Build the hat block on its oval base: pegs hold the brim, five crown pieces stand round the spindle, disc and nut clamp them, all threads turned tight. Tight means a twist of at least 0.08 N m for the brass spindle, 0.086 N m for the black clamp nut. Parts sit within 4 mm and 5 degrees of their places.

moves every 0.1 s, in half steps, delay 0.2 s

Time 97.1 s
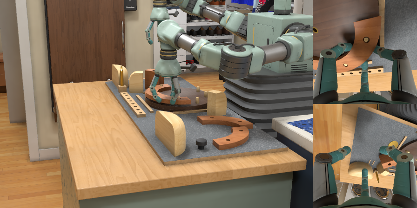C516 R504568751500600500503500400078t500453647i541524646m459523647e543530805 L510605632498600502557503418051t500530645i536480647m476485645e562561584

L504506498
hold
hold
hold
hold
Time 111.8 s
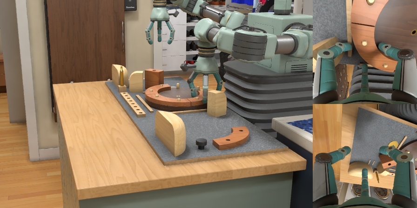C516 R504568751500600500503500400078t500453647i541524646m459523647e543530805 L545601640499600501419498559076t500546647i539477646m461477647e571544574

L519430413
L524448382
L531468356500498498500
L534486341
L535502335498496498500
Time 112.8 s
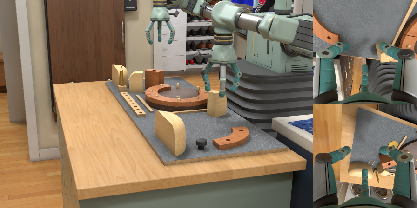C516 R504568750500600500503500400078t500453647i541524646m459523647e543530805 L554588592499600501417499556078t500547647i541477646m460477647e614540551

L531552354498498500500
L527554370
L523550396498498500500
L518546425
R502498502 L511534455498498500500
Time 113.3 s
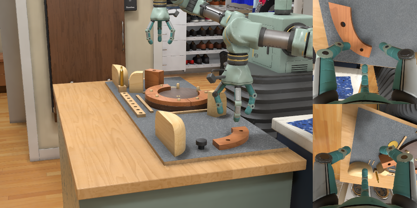C516 R504568750500600500503500400078t500453647i541524646m459523647e543530805 L560598564500600501417499555078t500547647i541477646m460477647e629546548

hold
hold
hold
hold
hold
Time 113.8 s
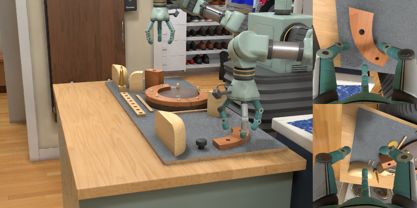C516 R504568750500600500503500400078t500453647i541524646m459523647e543530805 L562605554500600500416500554078t500547647i541477646m460477647e632549547

hold
L502496504
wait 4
L502506500
L502516500
L502526500
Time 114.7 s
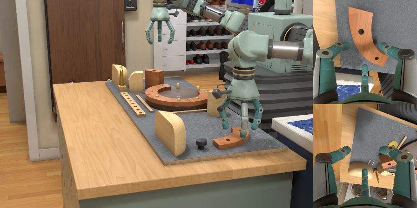C516 R504568750500600500503500400078t500453647i541524646m459523647e543530805 L562605554500600500416500554078t500547647i541477646m460477647e632549547

L502530500
L502528500
L502522500
hold
L502504502
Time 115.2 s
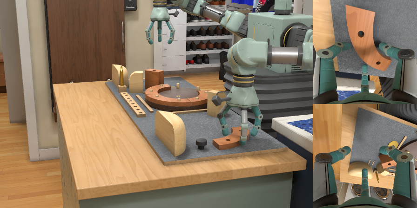C516 R504568750500600500503500400078t500453647i541524646m459523647e543530805 L562611554500600500416500554078t500547647i541477646m460477647e632551547

hold
Lt500496500i496502500m504502500
Lt500488500i490506500m510506500
Lt500488500i490506500m510506500
Lt500488500i490506500m510506500
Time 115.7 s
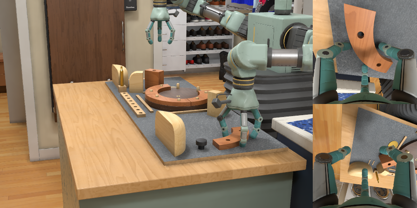C516 R504568750500600500503500400078t500453647i541524646m459523647e543530805 L562612554500600500416500554074t500544647i539477646m461477647e632551547

Lt500499500i500501500m501501500
Lt500493498i494505498m507505498
Lt500488496i488509496m514509495
Lt500484495i483512494m518512493
Lt500484495i486511495m514512495
Li491511496m508512496
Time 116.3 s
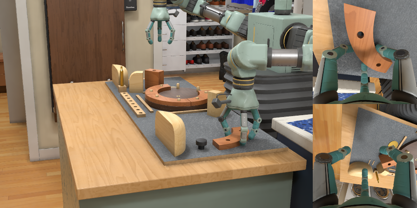C516 R504568750500600500503500400078t500453647i541524646m459523647e543530805 L562612554500600500416500554054t500537647i529481646m472481646e632551547

Li495512497m504512497
Li496513497m503513497
hold
Li497514497m502514497
hold
L500490500
L500480502i498513497m501513498
L499460506
L499438514500496500500i499513498m500513498
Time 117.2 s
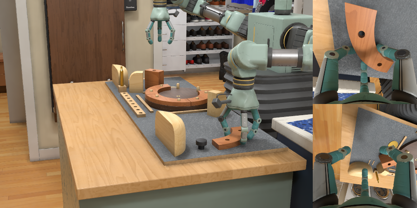C516 R504568750500600500503500400078t500453647i541524646m459523647e543530805 L562611554500600500416500554050t500539647i525483645m476483645e632551547

L497420532500490500500
L490412557500482500500i500514498m499513498
L486416583500474500500
L481424605500466500500
L480436619500460500500
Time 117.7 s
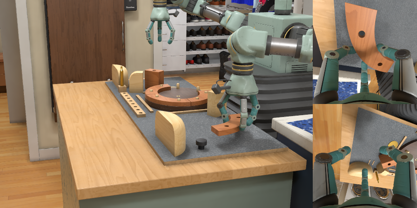C516 R504568750500600500503500400078t500453647i541524646m459523647e543530805 L561600558500600500414500551050t500540647i525484645m475484645e631547547

L477448626500458500500
L477458632500456500500e413470521
L477466632500456500500
L476470634500456500500
L476476634500456500500
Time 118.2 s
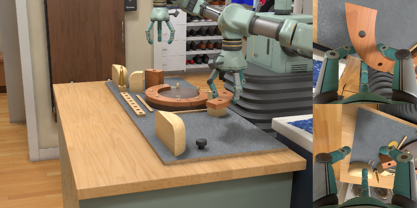C516 R504568750500600500503500400078t500453647i541524646m459523647e543530805 L556587584500600500403500523050t500540647i525484645m475484645e614540551

L476480634502456500500
L476486634502454500500
L476488634502454500500
L478492636502454500500
L476494636502454500500
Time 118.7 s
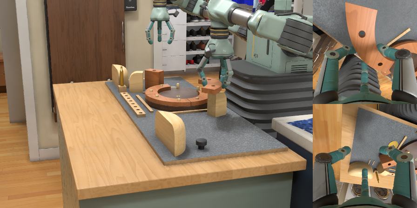C516 R504568750500600500503500400078t500453647i541524646m459523647e543530805 L550583611500600499400500492050t500540647i525484645m475484645e592538560

L476496636502454500500
L476500634500454500500
L476504634500456500500
L477508632500456500500
L477510632502456502500
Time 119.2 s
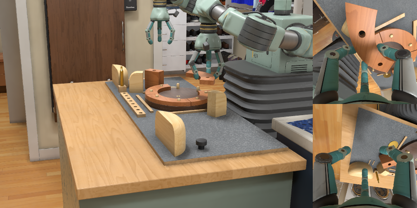C516 R504568751500600500503500400078t500453647i541524646m459523647e543530805 L545582636500600500407500464050t500540647i525484645m475484645e573538574

L479514633502454502500
L479518633502454502500
L479524631500456500500
L479532629500458500500e447540623
L480540617500462500500t500480494i501513498
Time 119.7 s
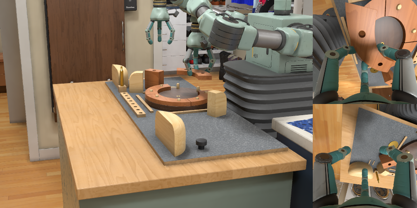C516 R504568751500600500503500400078t500453647i541524646m459523647e543530805 L539586667500600500425500434050t500540647i525484645m475484645e552542603

L484546599502466502500
L489548569502474502500
L494548542
L498538518
L501522506
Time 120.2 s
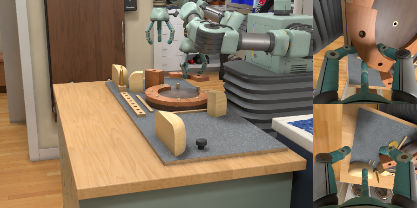C516 R504568751500600500503500400078t500453647i541524646m459523647e543530805 L535595688500600499444500417050t500540647i525484645m475484645e545551621

hold
hold
hold
hold
hold
L502498496
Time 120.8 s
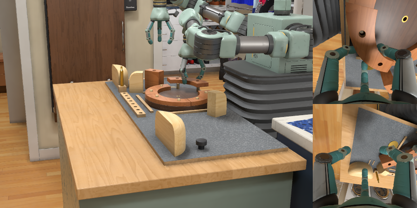C516 R504568751500600500503500400078t500453647i541524646m459523647e543530805 L534599690500600500445500417050t500540647i525484645m475484645e545553622

L505498494
hold
hold
hold
hold
L504498500
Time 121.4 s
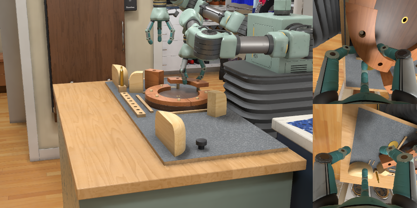C516 R504568751500600500503500400078t500453647i541524646m459523647e543530805 L534599689500600500445500417050t500540647i525484645m475484645e545554621

L506502503498500502500
L508504503
L506508501
L504508500
L504508500
L504508500
L504508500
